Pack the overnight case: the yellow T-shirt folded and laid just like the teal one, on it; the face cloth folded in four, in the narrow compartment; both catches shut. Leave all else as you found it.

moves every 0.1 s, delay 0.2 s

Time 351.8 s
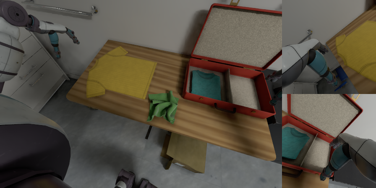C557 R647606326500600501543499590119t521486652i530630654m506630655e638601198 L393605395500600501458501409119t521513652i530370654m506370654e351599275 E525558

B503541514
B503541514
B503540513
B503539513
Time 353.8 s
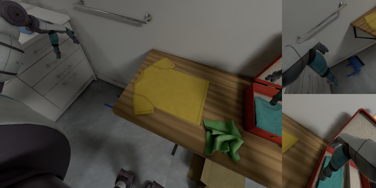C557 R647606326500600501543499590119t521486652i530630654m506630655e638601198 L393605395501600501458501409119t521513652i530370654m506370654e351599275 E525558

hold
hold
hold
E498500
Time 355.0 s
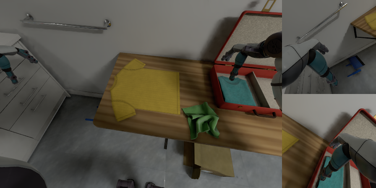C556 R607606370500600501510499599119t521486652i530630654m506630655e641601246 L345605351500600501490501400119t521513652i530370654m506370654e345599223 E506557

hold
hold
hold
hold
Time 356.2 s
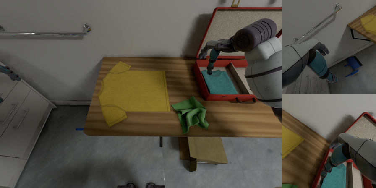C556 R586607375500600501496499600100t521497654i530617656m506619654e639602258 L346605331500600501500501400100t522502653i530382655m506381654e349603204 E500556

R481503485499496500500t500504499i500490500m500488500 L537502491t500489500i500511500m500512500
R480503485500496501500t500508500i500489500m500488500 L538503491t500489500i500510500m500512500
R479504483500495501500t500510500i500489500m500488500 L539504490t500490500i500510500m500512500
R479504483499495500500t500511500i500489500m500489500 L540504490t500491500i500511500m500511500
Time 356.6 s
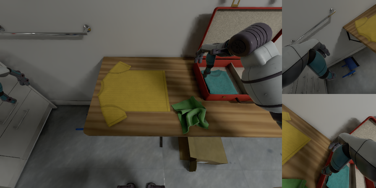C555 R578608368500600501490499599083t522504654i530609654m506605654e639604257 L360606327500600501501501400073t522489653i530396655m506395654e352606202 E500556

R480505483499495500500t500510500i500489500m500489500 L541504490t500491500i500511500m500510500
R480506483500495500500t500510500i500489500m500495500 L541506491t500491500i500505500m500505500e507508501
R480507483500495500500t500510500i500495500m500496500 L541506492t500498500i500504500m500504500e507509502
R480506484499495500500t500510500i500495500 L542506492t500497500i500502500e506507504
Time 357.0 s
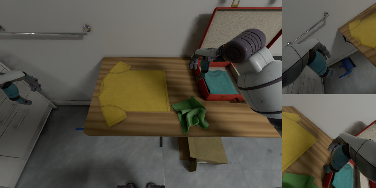C555 R569609361500600501483499599057t522516654i530596655m506591655e638606255 L377608323500600501500501400048t522477653i530409655m506409655e354609200 E500556

R480506484499495501500t500502500i500497500m500497500 L541506491499501500500t500499500i500503500m500501500e505506505
R480508484500495501500t501512498i500488498m500495499 L541508492t500492498i500507498m500503499
R481509484500495500500t500501500i500499500m500501500 L536508493t500498500i500501500m500501500
R483508485500495500500t500505499i500498500m500500499 L523505497i500499500m499500500
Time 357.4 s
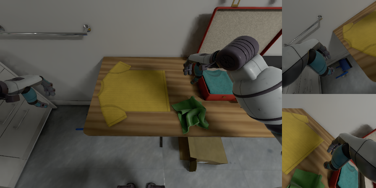C556 R561612354500600500476500597041t522526654i530588655m506587655e637608253 L394610320500600500500500400040t522473653i530413655m506413654e357612201 E500556

R489505491t499498501i500505501m500503501 Lm500499501
R495502497499498501500m500501500 Lm500499500
hold
R501500500500500500500
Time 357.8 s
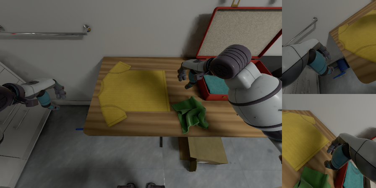C555 R554615349500600501470499595035t522530653i530585654m506586654e636610251 L404612318500600500500500400037t521471653i530414655m505414654e358613203 E500556

R501500500
L500500499
R499501500 L500501499
hold
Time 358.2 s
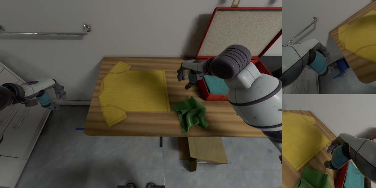C556 R554615349500600500469500595038t521529654i530587655m506587654e636610250 L404612318500600500500500400037t521471653i530414655m506413654e358613203 E500556

R500502500e499495495 L500501500e504497496
Re499490492 L500501500e506493493
R500501499e498486489 L500501500e508490490
R500503499499500500500e497485487 Le509489488
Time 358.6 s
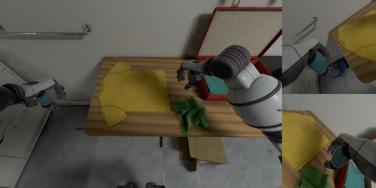C556 R554616349500600500469500595038t521529654i530587655m506587654e636610250 L404613318500600500500500400037t521471653i530414655m506413654e359614203 E500556

R500502500e497482486 Le510487488
Re497481486 Le511486487
R500503499e497481485 Le511487488
R500500499e497481486 Le510487489
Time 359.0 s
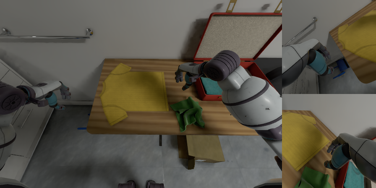C556 R554625354500600500469500595038t521529654i530587655m506587654e635613251 L404622323500600500500500400037t521471653i530414655m506413654e362618204 E500556

R500500499e496483488 L500500499e509489491
Re496486490 Le507491493
R500500500e497489492 L500500500e505493495
R500498500501500500500e498492495 L500499501e504495497
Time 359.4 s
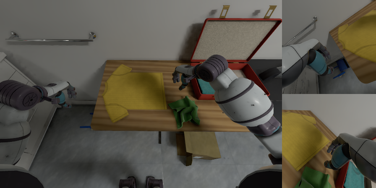C555 R554636363500600500470500595038t521529654i530587655m506587654e633615254 L404633332500600500499500400037t521471653i530414655m506413654e366623208 E500556

hold
R500500500
hold
hold
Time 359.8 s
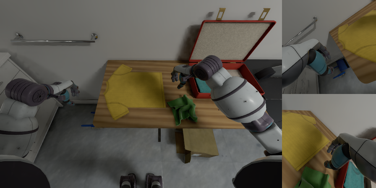C555 R554640368500600500469500595038t521529654i530587655m506587654e632616257 L404637337500600500500500400037t521471653i530414655m506413654e368626212 E500556

L500498500
hold
R498500499500499500500 L505500500
R495502496500498500500 L512502500
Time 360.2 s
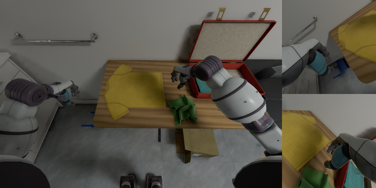C556 R554640368500600500469500595038t521529654i530587655m506587654e632616257 L404637337500600500499500400037t521471653i530414655m506413654e368626211 E500556

R493505493500498500500 L519504500
R491507492500497500500 L524505500
R490508491500497500500 L527507500
R490508491500497500500 L529509499
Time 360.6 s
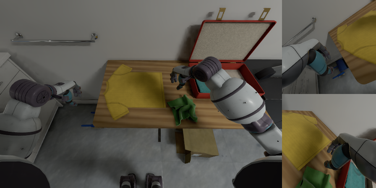C556 R553641366500600500468500595038t521529654i530587655m506587654e632617256 L409638337500600500500500400037t521471653i530414655m506413654e370627212 E500556

R489509490500496500500 L530510499
R488510490500496500500 L531511499
R488512489500496501500 L532513498
R489513489500496501500 L532514497
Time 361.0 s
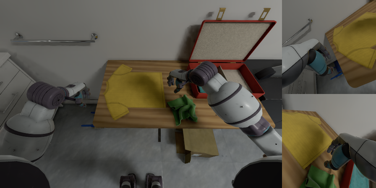C556 R548645362500600500463500593038t521529654i530587655m506587654e631618254 L420641336500600500500500400037t521471653i530414655m506413654e375632215 E500556

R490513490500496500500 L532514497
R490513491500496500500 L531515498
R490514491500497500500 L530516498
R490515491500497500500 L529517497
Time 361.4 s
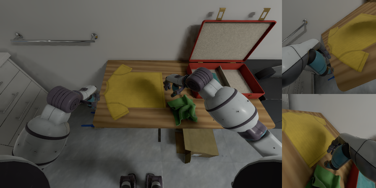C555 R544650358500600500458500591038t521529654i530587655m506587654e631620252 L434647336500600500500500400037t521471653i530414655m506413654e383637216 E500556

R491515492500497500500 L527517495
R492514493500497500500 L526517494
R493514493 L523517493
R493513494500498501500 L521517493
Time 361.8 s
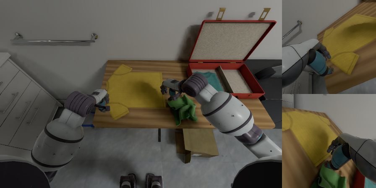C556 R540656354500600500454500589038t521529654i530587655m506587654e629622249 L446654334500600500499500400037t521471653i530414655m506413654e391642216 E500556

R495512495 L518516494
R496510496500498500500 L515514495
R497507497 L510510496
L504504498
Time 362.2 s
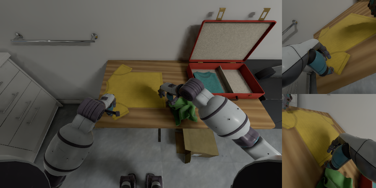C555 R537662352500600500451500587038t521529654i530587655m506587654e628623247 L455661332500600500499500400037t521471653i530414655m506413654e397644213 E500556

R500501500
hold
hold
R500500500
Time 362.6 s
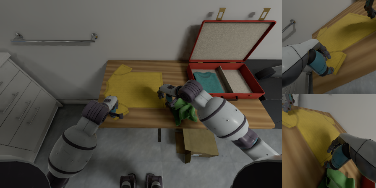C556 R536664351500600500450500587038t521529654i530587655m506587654e628624247 L457664331500600500499500400037t521471653i530414655m506413654e399645211 E500556

L500500500
R499502500 L500502500500499500500
R499505501 L500505500
R499507501 L500507500
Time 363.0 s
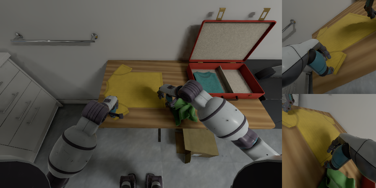C556 R536664351500600500450500587038t521529654i530587655m506587654e628624247 L457664330500600500499500400037t521471653i530414655m506413654e399645211 E500556

R499507501 L500508500
R499508500 L500508500
R499509500 L500509500
R499509501 L499509500
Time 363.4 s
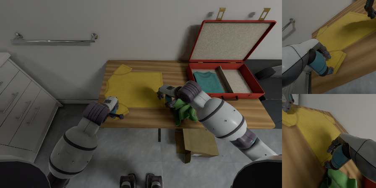C556 R536666351500600500450500587038t521529654i530587655m506587654e627625246 L457666330500600500500500400037t521471653i530414655m506413654e400645210 E500556

R499508501 L500508500
R499506501 L500506500
R499505501 L500505500
hold
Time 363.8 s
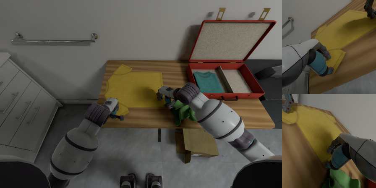C556 R536670352500600500450500587038t521529654i530587655m506587654e626626246 L457670331500600500500500400037t521471653i530414655m506413654e400645209 E500556

hold
L500500500
R500500500
L500501500
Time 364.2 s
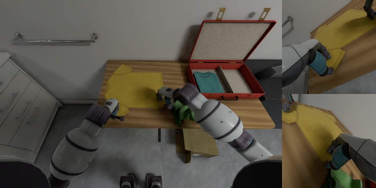C556 R535671352500600500450500587038t521529654i530587655m506587654e626626246 L457671331500600500500500400037t521471653i530414655m506413654e400645208 E500556

R500502500 L500502500
R500503500 L500503500
hold
hold
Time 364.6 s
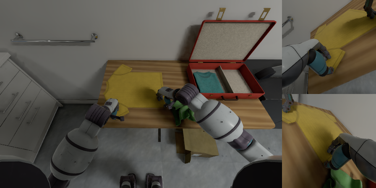C556 R535671352500600500450500587038t521529654i530587655m506587654e626626245 L457672331500600500500500400037t521471653i530414655m506413654e400645208 E500556

Rt500500499
R500502500 L500502500
R500503500 L500503500
Ri501500500m500500501 L500503500
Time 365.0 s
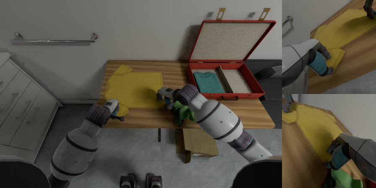C555 R535672352500600500450500587038t521529654i530587655m506587654e626626245 L457672331500600500500500400037t521471653i530414655m506413654e400645208 E500556

hold
Li501499500
hold
Ri500501500
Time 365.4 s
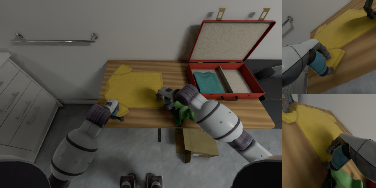C555 R535672352500600500450499587037t521529653i530586654m506586654e625626245 L457672331500600500500500400037t521471653i530414654m506413654e400645208 E500556

Rm500501500
Rt501501501
Lm500500501
Li500499501
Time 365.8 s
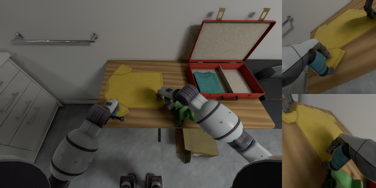C555 R535672352500600501450499587037t521529653i530586654m506586654e625626245 L457672331500600500500500400037t522471653i530413654m506413654e400645208 E500556

hold
Rt501502500i500501501 Lm500501500
Rt500505500i500497501m500497501 L500503501500500500500t500496500i500503500m500504500
R499503502t500506500i500496500m500496500 L500503502501500500500t500495500i500506500m500506500
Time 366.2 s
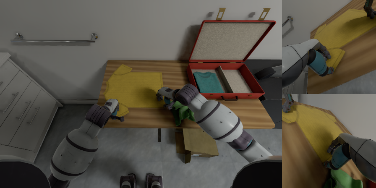C555 R535672352500600500450500587037t521530654i530587654m506587654e625626245 L457672331500600500500500400037t522471653i530413655m506413655e400645208 E500556

R499503503500500500500t500506500i500494500m500495500 L500503503i500506500
R499503503t500505500i500493500m500494500 L500503503t500495500i500506500m500506500
R499503502t500505500m500495500 L500503503t500495500i500506500m500506500
R499503502t500505500i500493500m500495500 L500503503i500506500m500506500
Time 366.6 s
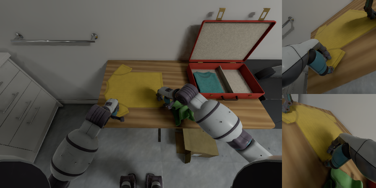C555 R535672353500600500450499587029t521534654i530583655m506583654e625627246 L457672331500600502500502400030t521468653i530418655m506418655e400645208 E500556

R499503502t500505500i500493500m500495500 L500503503t500495500i500506500m500506500
R499503503t500506500i500493500m500495500 L500503503t500495500i500507500m500506500
R499503503t500506499i500493499m500495500 L500503503t500495500i500507500m500506500
R499503502t500506499i500492499m500495500 L500503503t500494500i500507500m500506500
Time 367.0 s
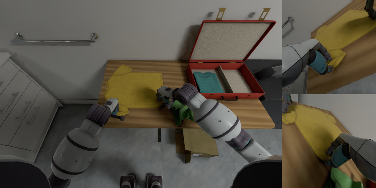C555 R534672354500600501450499587017t521540654i530576655m506577655e624627247 L457672332500600501500501400019t521464653i530425655m506425655e400645209 E500556

R499503502t500506500i500493500m500495500 L499503503t500494499i500507499m500506499
R499503502m500495500 L499503503t500494499i500507499m500506499
Rt500504500i500494499m500495500 Lt500494499i500507499m500506499
R500503501t500506500i500494499m500495500 L500503501t500496500m500505500
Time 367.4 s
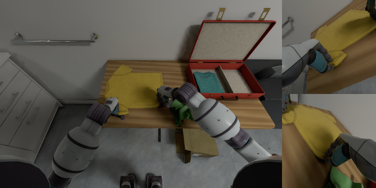C555 R534672355500600500450499587003t521546653i530568655m506571654e624627248 L457672334500600501500501400006t521458654i530433655m506432655e401645210 E500556

Rt500504499m500495500 Lt500495500m500505500
Rt500503499m500494500 Lt501492498i499507498m500502499
Rm500494499 Lt503478492i499516493m501507496
Rt502519494i499488496m500495497 Lt504465486i498524489m501511494
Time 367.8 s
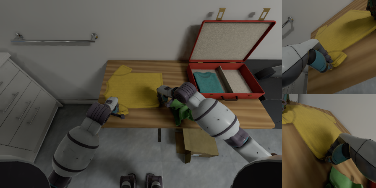C555 R534672355500600500450500587000t521547655i530564655m506567655e623627248 L457672334500600502500502400000t521456654i530437655m506438655e401645210 E500556

Rt503532488i498481492m501492495 Lt505463484i498525488m501511494
Rt505541482i498475488m501490493
R500503500
Ri494482491
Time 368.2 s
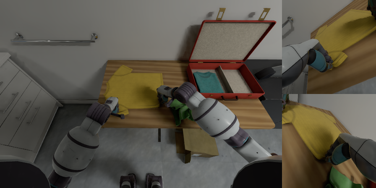C555 R534672355500600500450500587000t521549654i532561654m506564655e623627248 L457672334500600501500501400000t521454653i531438655m506440654e401645210 E500556

Ri497480490
Lt505464484
hold
hold
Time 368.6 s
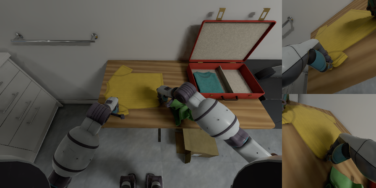C555 R533672355500600500450500587000t519554652i531559654m505565654e623627248 L457672334500600501500501400000t521454653i530438655m506439654e401645210 E500556

hold
hold
hold
hold
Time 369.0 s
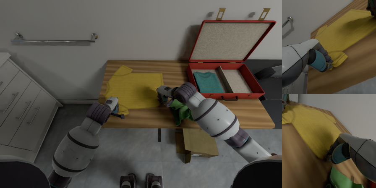C555 R533672355500600500450500587000t519554652i530559654m505565654e623627248 L457672334500600501500501400000t521454653i530438655m506439654e401645210 E500556

hold
hold
hold
hold
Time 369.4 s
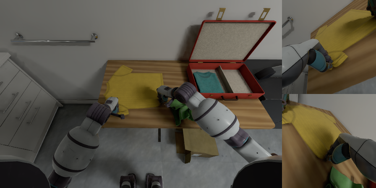C555 R533672355500600500450500587000t519554652i530559654m505565654e623627248 L457672334500600501500501400000t521454653i530438655m506439654e401645210 E500556

R501499501501501500500 L500499500
R501496501501503501500 L500496500501500500500
R501493501501504501500i498478489 L500492501
R500492500502505501500 L500489501501500500500
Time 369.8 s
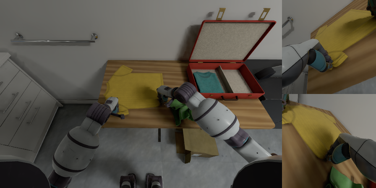C555 R534672355500600501451499587000t519554652i530560654m505565654e623627248 L457672334500600501500501400000t521454653i530438655m506439654e401645210 E500556

R500493500502506501500 L500487502501500500500
R501496501502506500500 L500488503501500500500
R501496502502506500500 L500488504501500500500
R501497502502506500500 L501489505502500500500
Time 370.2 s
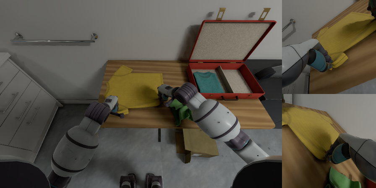C556 R534669355498600503457496590000t519554652i530560654m505565654e622629245 L457668335500600503500503400000t521454653i530438655m506439654e401645211 E500556

R501497501501507501500 L501489506502500500500
R500498501501506500500 L500489506502500500500
R500498501502506500500 L500490508502500500500
R500499501502505500500 L500492508502500500500
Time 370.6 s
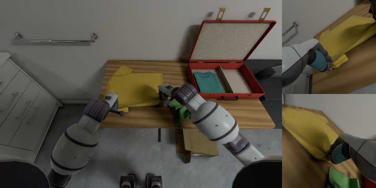C556 R534667356498600506465494594000t518554652i530559654m505565654e620631243 L458663337500600506500506400000t521454653i530438655m506439654e401646213 E500556

R500500501501505500500 L500494508
R500500501501504500500 L500495506501500500500
L500497504
hold
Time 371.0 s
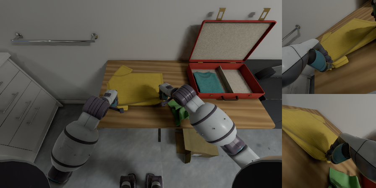C555 R534666357498600508473492596000t518554652i530559654m505565654e617633241 L458659340500600508500508400000t521453653i530438655m506439654e401646217 E500556

hold
hold
hold
hold
